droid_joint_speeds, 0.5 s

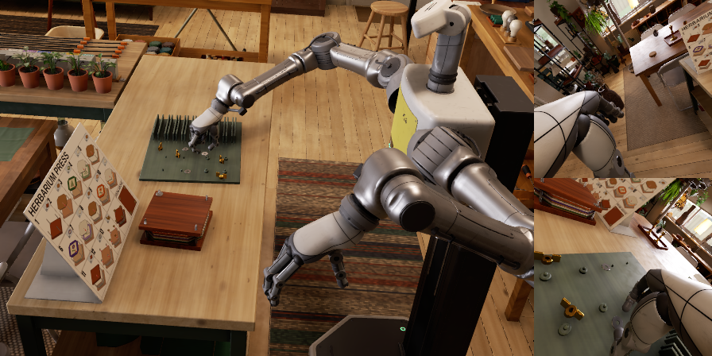R joints 43 74 -62 96 78 -33 2, 659 -421 23, 0 0 -100, 86 52 0, 15, tips 16 28 122, 18 73 124, 7 47 80, -11 44 71. L joints 127 130 -102 99 -87 80 -172, 403 614 409, 0 0 -100, -97 -26 0, 104, tips 9 10 133, 25 -112 135, 6 -113 135, -11 -113 131. Torso joints 727. Base. Camera 507 1358 1107, -3 -83 -55, -100 0 6

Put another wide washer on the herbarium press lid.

[-0.02, -0.03, -0.01, -0.03, -0.02, 0.02, -0.01, 0.85, 0.000, 0.000, 0.000, 0.000, 0.000, 0.000, 0.000, 0.000, 0.000, 0.000, 0.000, 0.000, 0.00, 0.00, 0.00, 0.00, 0.00, 0.00, 0.00, 0.00, 0.000, 0.000, 0.000, 0.000, 0.000, 0.000, 0.000, 0.000, 0.000, 0.000, 0.000, 0.000, 0.000, 0.000, 0.000, 0.000]
